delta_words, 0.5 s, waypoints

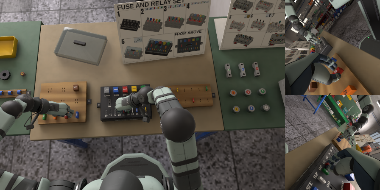R -89 980 244, -3 100 0, -100 -3 -2, 0, tips 12 35 104, 20 47 106, 6 47 105, -8 37 47. L -354 993 225, 4 100 0, -100 4 -5, 17, tips 13 -24 104, 20 -54 105, 5 -55 105, -8 -34 55. Base. Camera 1897, -1 95 31, 100 1 0

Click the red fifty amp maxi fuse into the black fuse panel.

R left 1 down 1 tipright 1t500499500i500501500m501501500r500500500 L left 2 away 2 tipaway 0 close 8t500496500i500504500m500505500r501500500 B500500500
